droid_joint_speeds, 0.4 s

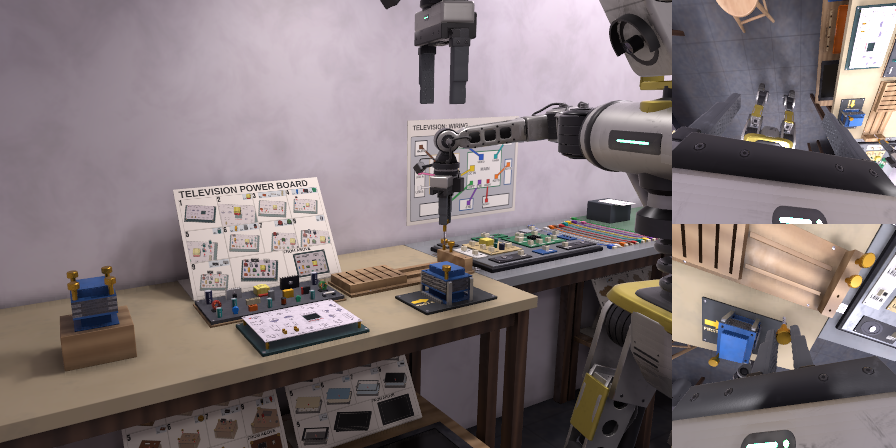R joints 88 119 -95 105 -91 83 -153, 194 -582 172, 0 0 -100, -66 -75 1, 19. L joints 142 1 -120 59 -33 98 -132, 441 10 492, 0 0 -100, 0 -100 0, 110. Torso joints 461. Base. Camera 746 800 489, -18 -96 -22, -98 19 -2

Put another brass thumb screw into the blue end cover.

[-0.07, -0.50, 0.04, 0.33, -0.05, -0.02, -0.42, 0.91, 0.00, 0.00, 0.00, -0.01, 0.00, 0.00, 0.00, 0.00, -0.002, 0.000, 0.000, 0.000]
